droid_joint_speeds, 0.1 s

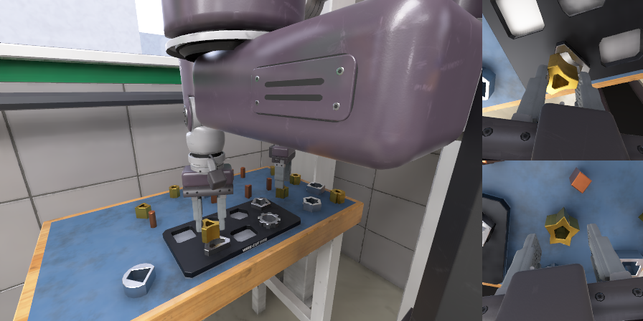R joints -3 35 64 82 -18 -1 -6, 334 -174 856, 0 1 -100, 45 -89 -1, 58. L joints -15 47 45 117 1 -28 -13, 231 144 873, 0 1 -100, -46 -89 0, 36. Torso joints 857. Base. Camera -138 320 1134, 78 -55 -29, -57 -82 -1

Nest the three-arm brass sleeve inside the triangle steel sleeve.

[0.00, 0.02, -0.02, 0.02, -0.01, -0.01, 0.01, 0.39, -0.15, 0.03, 0.04, -0.02, 0.00, -0.08, 0.03, 0.73, 0.000, 0.000, 0.000, 0.00]
